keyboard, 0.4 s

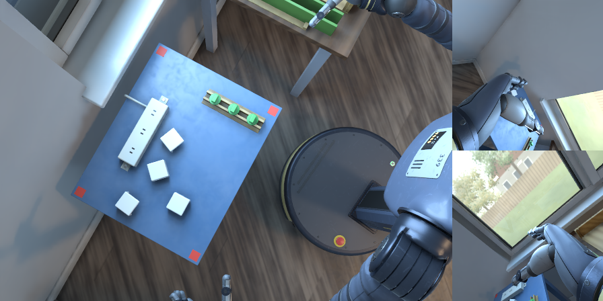R 176 883 430, -88 10 -46, -47 -13 88, 96, tips 15 -12 123, 21 106 124, 4 106 125, -13 107 122, -28 104 102. L -43 836 -189, -33 13 93, 87 -35 36, 96, tips 15 12 123, 21 -106 124, 4 -106 125, -13 -107 122, -28 -104 102. Base. Camera 1210, 1 99 10, 100 -1 0

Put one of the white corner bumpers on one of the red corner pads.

B 5 0 -1.0
